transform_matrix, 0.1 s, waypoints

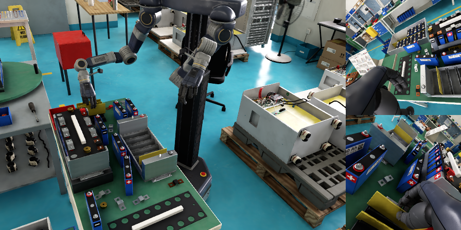R 424 -367 100, 0 0 -100, 49 87 0, 0, tips 15 41 125, 24 55 126, 7 54 126, -10 40 62, -21 39 56. L 412 229 356, 0 0 -100, -100 0 0, 40, tips 15 -19 124, 24 -74 126, 6 -74 125, -10 -40 66, -21 -39 59. Base. Camera 1357 713 962, -72 -42 -55, -53 84 6
right matrix: -0.871 0.492 -0.001 0.424 0.492 0.871 0.001 -0.367 0.002 0.000 -1.000 0.100; gripper: 0.000; thumb: 0.015 0.041 0.125; index: 0.024 0.055 0.126; middle: 0.007 0.054 0.126; ring: -0.010 0.040 0.062; little: -0.021 0.039 0.056
left matrix: -0.001 -1.000 -0.001 0.412 -1.000 0.001 0.001 0.229 -0.001 0.001 -1.000 0.356; gripper: 0.040; thumb: 0.015 -0.019 0.124; index: 0.024 -0.074 0.126; middle: 0.006 -0.074 0.125; ring: -0.010 -0.040 0.066; little: -0.021 -0.039 0.059
base: 0.000 0.000 0.000

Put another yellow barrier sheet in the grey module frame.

right matrix: -0.871 0.492 -0.002 0.425 0.492 0.871 0.002 -0.367 0.003 0.001 -1.000 0.117; thumb: 0.016 0.050 0.122; index: 0.023 0.050 0.124; middle: 0.006 0.050 0.123; ring: -0.010 0.041 0.058; little: -0.021 0.040 0.053
left matrix: 0.000 -1.000 -0.002 0.412 -1.000 0.000 0.002 0.230 -0.002 0.002 -1.000 0.356; index: 0.023 -0.074 0.125; middle: 0.006 -0.075 0.126
base: 0.001 -0.001 0.000
